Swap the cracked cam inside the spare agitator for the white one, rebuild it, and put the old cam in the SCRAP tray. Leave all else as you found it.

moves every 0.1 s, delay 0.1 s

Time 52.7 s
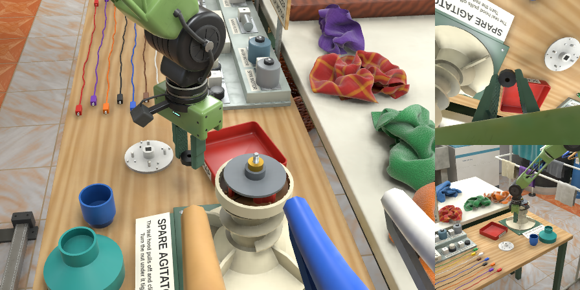C539 R488645409500600500432500574029e429495357

R485532516501538500500
R488530514501533500500
R491528511500527500500
R494526507500516500500
R497524503
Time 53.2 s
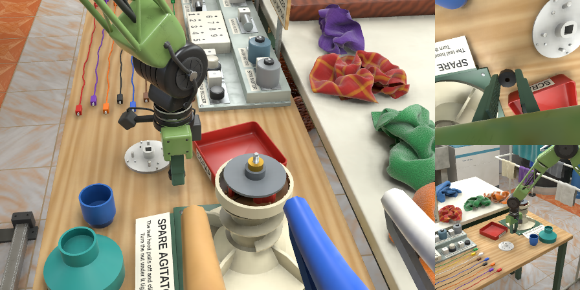C539 R482661416500600500485500599029e432504368

R500520500
R500515500
R500507500
R500502500
hold
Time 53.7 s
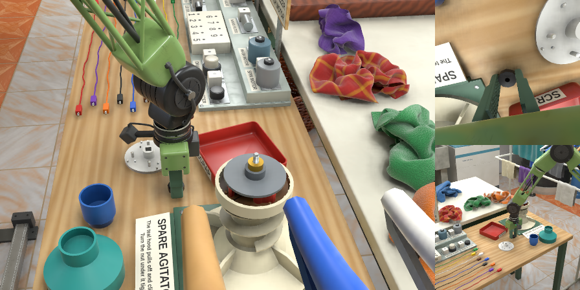C539 R481669417500600500487500599029e435509372

hold
R500500500500501500513
hold
hold
hold
R500499500
